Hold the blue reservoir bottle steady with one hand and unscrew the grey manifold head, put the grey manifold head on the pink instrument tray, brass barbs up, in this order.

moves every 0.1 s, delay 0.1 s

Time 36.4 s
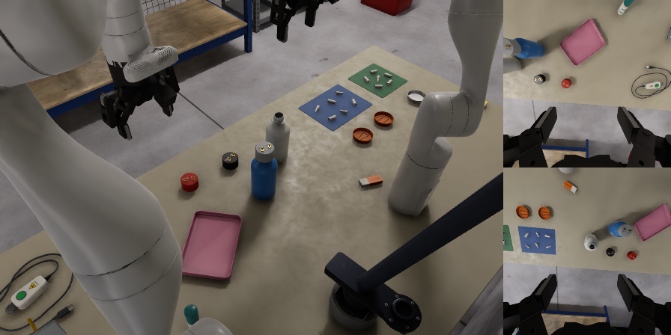C547 R524606445500600500431500428086e602529440 L452622387500600500431500428085e460529310

hold
R499501498500503500500 L502502501501498498500
R497504495500508500500 L505506503501495494500
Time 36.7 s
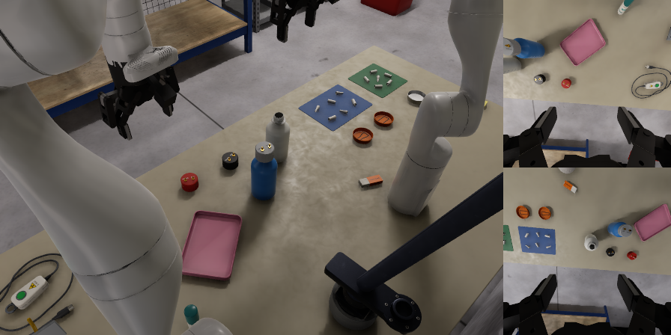C547 R524606445500600500429500429085e602529440 L452622388501600501432501427085e460529310

R496507490500513500500 L507512504502493491500
R495509487500516500500 L510516506503491488500
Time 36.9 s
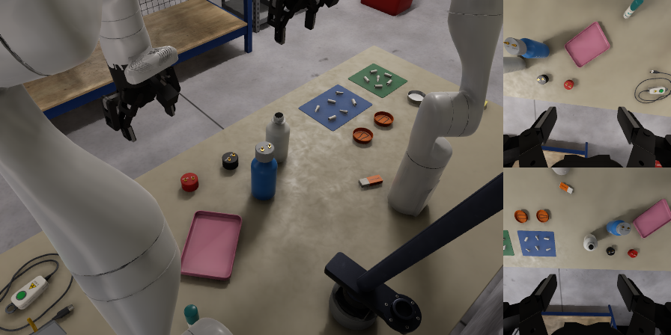C547 R523607443500600500423500436085e601529438 L453624389508600502436506423085e458530311

R493510485500518500500 L513518507503489486500
R492511484500519500500 L514520508502489486500
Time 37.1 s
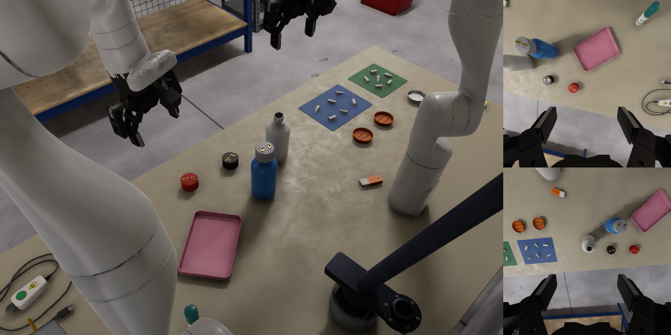C547 R521610439500600500415500448085e599528435 L456628390517598505444514419085e456531311

R492512483500519501500 L515521508502489485500
R492512483500519501500 L515520508501489485500
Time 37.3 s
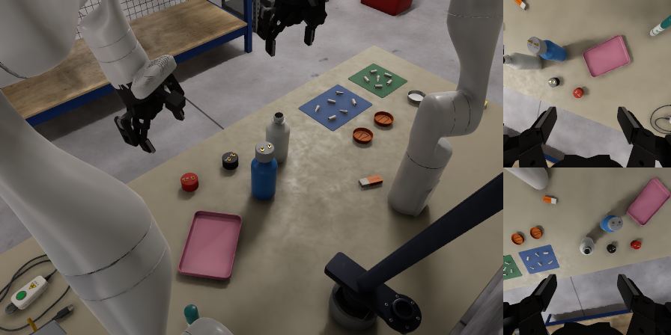C547 R520612437500600500409500457085e598527434 L459632392525597507450519415085e454532312

R492512484500519500500 L514520508501489485500
R491511483500518500500 L515520508500490485500
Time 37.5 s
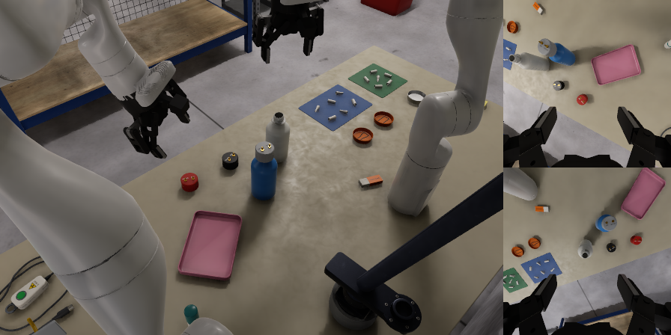C547 R518615432500600500403501475085e595527431 L463637394537592511462525411085e448534314

R492512482500518501500 L514520507500490485500
R492513483500519501500 L515520508499490484500
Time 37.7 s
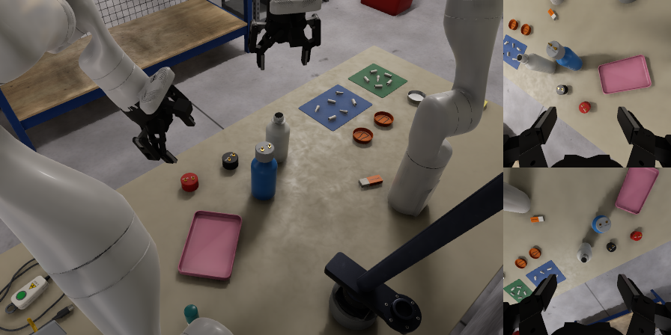C547 R516618428500600500401501489085e593526430 L466642395547588513472528408085e443537315

R492513484500519501500 L514521508499490484500
R493514484499518500500 L514521507498491484500
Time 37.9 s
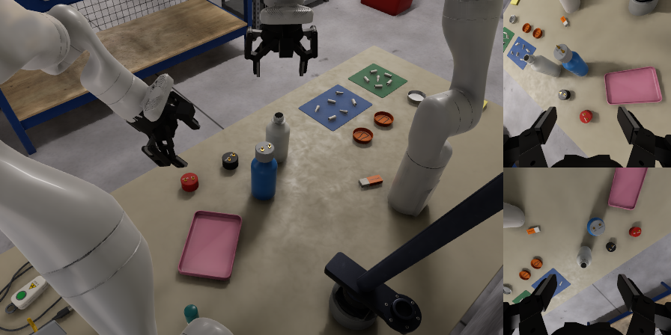C547 R514621425500600500400500504085e591526429 L470647397556582516483530406085e437541318

R492514484499518501500 L514520507498491484500
R493515486500519501500 L514520507497492484500
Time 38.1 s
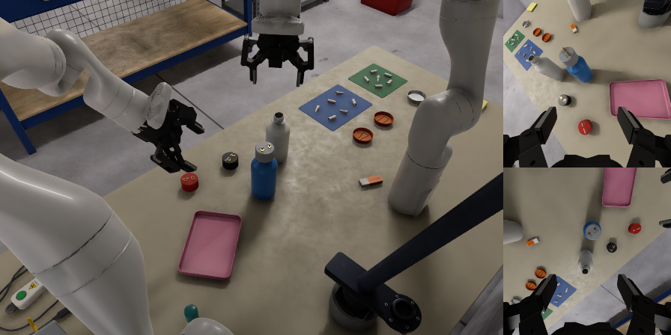C547 R512624421500600500402500518085e588527429 L473651399564575518493529405085e430546320

R493515486500519500500 L514520507497492484500
R494516487500518500500 L515520507497492484500
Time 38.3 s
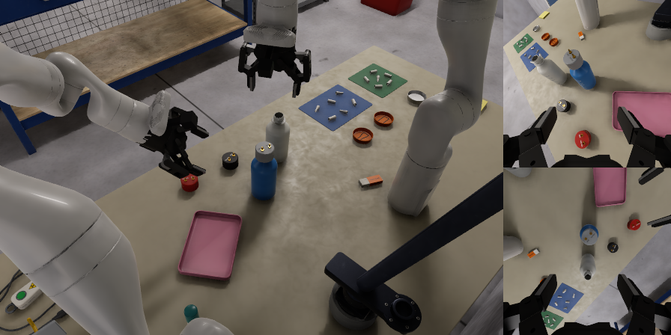C547 R511628418501600500406501533085e585527429 L476655400571567520502527404085e423553323

R495518487500518501500 L514520507496493484500
R494518488500519501500 L515520506496494484500
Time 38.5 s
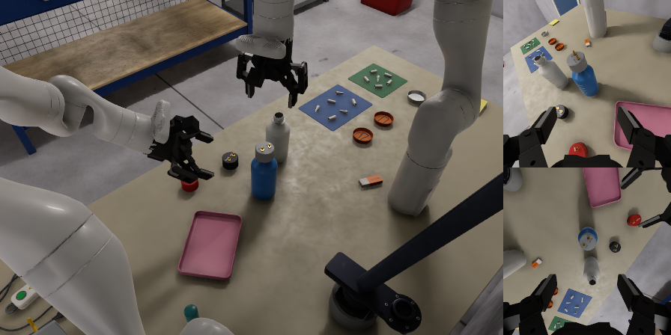C547 R510632415500600500411500546085e583527429 L479660402578559522510523403085e417560326

R495519491500519500500 L515521506495494484500
R496520492500518501500 L515520506495494484500e475542513
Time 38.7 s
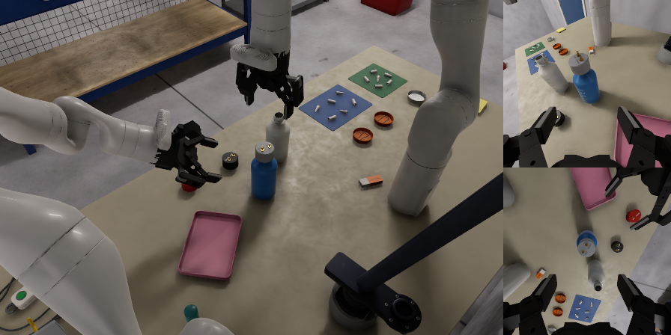C547 R508636413501600500419501559085e580528429 L483664403583550524517517403085e410569329

R498519493500518501500 L513519505495494484500e477544512
R498517496500519501500 L511517504494495483500
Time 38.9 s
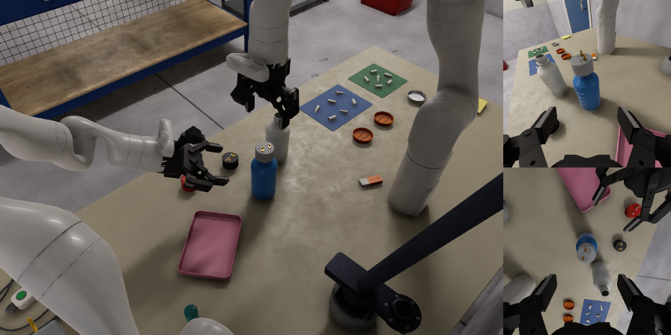C547 R508640411500600500428500570085e577528429 L486669405588540525523511403085e406579332

R499514498500516500500 L508513503495496485500
R500510499500512500500 L507509502497497489500
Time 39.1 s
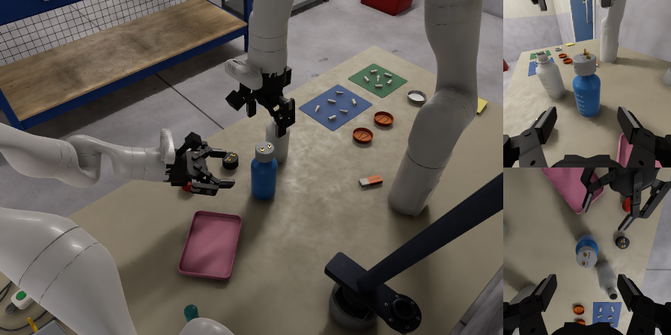C547 R507644411501600500438501579085e575529428 L488672405591531527527503404085e401588333

R500506500500507501500 L505505501498499494500
hold
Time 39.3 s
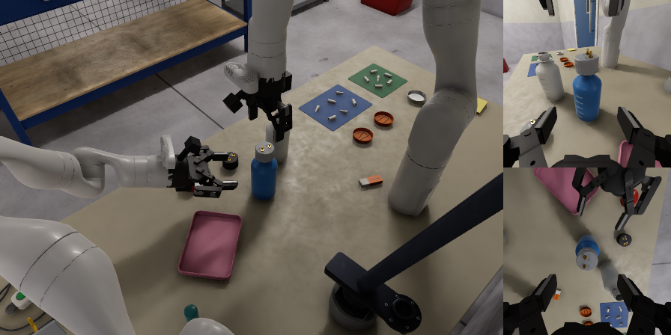C547 R508645411500600500443500582085e575529428 L489673405593526527528500404085e400593334

hold
R500499500500500500500
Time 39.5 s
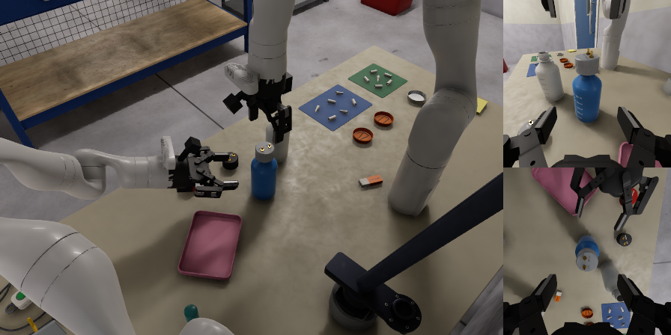C547 R508645411500600500443500582085e575529428 L489673405593526527528500404085e400593334

hold
hold
R500500500500510500500 L502502501
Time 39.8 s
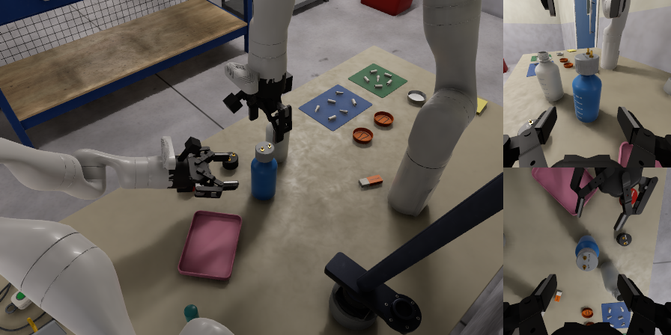C547 R508645411500600500443500582085e575529428 L489673405593526527528500404085e400593334

R500500500500525500500e501496481 L505505502
R500500500500533500500e502494472 L507507502
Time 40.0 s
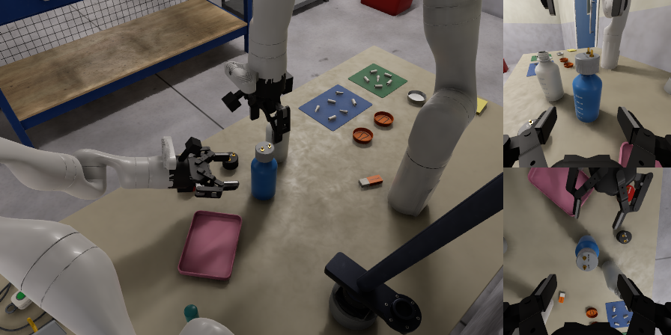C547 R508645411500600500459500591085e575528424 L490674406593526527528500404085e400594335

R500499500500534500500e502495474 L508509502
R500500500500533500500e501496477 L511512503
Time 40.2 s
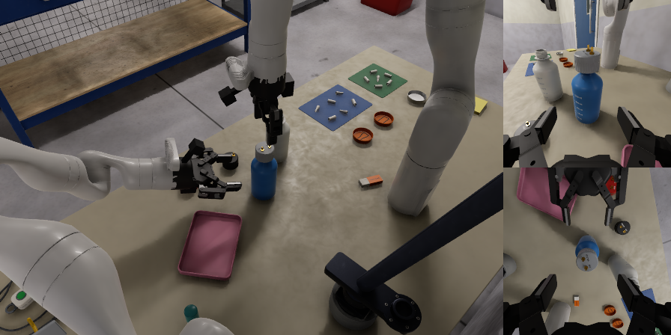C547 R508645411500600499485501599085e575527419 L491676406593526527528500404085e400596336

R500500500501532500500e501497480 L513513503
R500500500501532500500e501498482 L513512504
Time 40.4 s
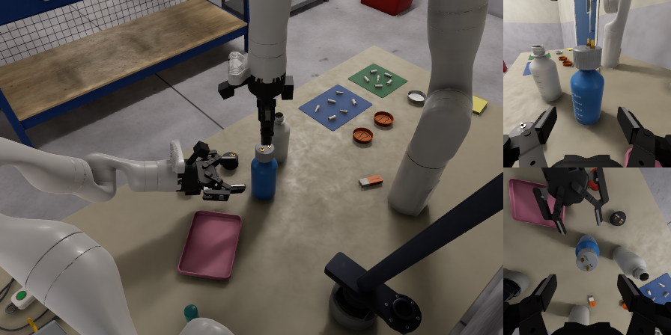C547 R507645411500600500510500600085e575526414 L495679407593526527528500404085e400598338

R500499500500532500500e501498483 L514511504
R500499500500531500500e500499484 L516511505
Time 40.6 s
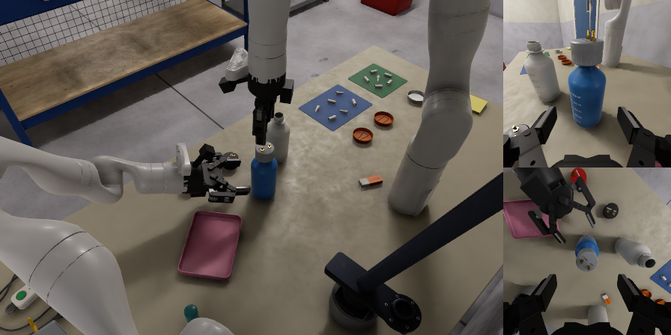C547 R507645411500600500534500594085e575526411 L497681408593526527528500404085e401601340

R500500500500531500500e500499484 L517511505
R500501499500531500500e499500484 L515509505
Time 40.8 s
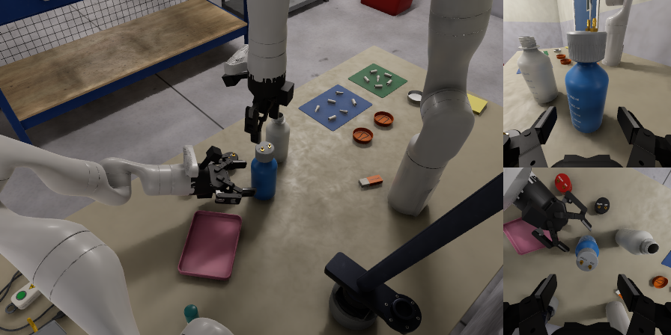C547 R507645411500600499556500583085e575526407 L501684409593526527528500404085e401604343

R500500500501531500500e499500485 L514507504
R500500500501531500500e499500485 L514505504
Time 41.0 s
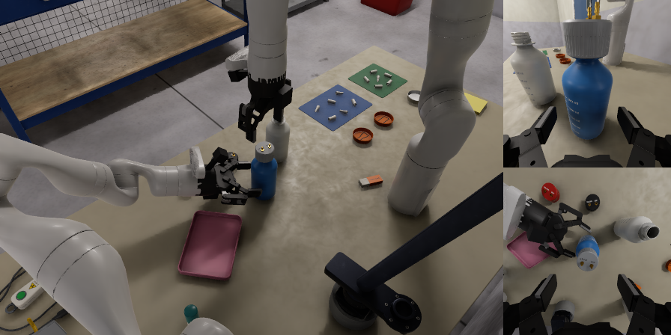C547 R507645411500600500574500567085e575526404 L504686410593526527528500404085e402606345

R500500500500531500500e499501484 L512504503
R500500500500531500500e498501484 L509503502
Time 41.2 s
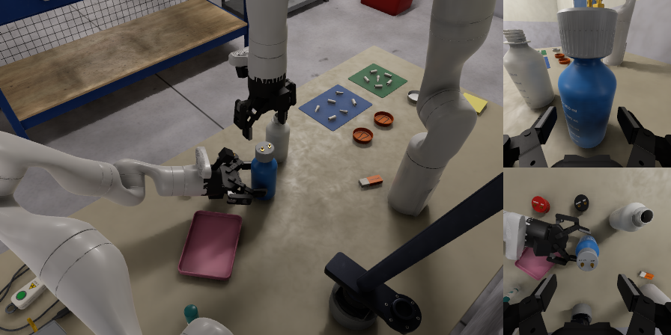C547 R507645411500600500585500552085e575526402 L507686411593526527527500404085e403606346

R500500500500532500500e497502483 L508501502
R500501500500532500500e496502481 L506501502500500500460
